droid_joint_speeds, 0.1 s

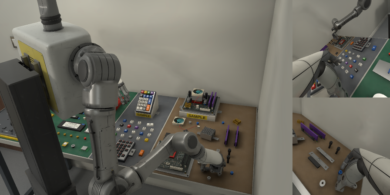R joints -19 15 -6 113 -14 -63 62, 419 -413 3, 14 10 -98, 68 -73 2, 10, tips 17 33 122, 18 69 124, 7 47 80, -11 43 71. L joints 26 71 -63 139 58 -42 -12, 378 192 133, 0 0 -100, -14 99 0, 104, tips 9 10 133, 25 -112 135, 7 -113 135, -11 -113 131. Torso joints 906. Base. Camera -307 -903 880, 54 67 -51, 75 -66 -7

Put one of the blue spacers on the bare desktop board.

[0.00, 0.00, 0.00, 0.00, 0.00, 0.00, 0.00, 0.98, 0.005, 0.015, 0.000, 0.005, -0.015, 0.000, 0.000, 0.000, 0.000, 0.000, 0.000, 0.000, 0.00, 0.00, 0.00, 0.00, 0.00, 0.00, 0.00, 0.00, 0.000, 0.000, 0.000, 0.000, 0.000, 0.000, 0.000, 0.000, 0.000, 0.000, 0.000, 0.000, 0.000, 0.000, 0.000, 0.00]
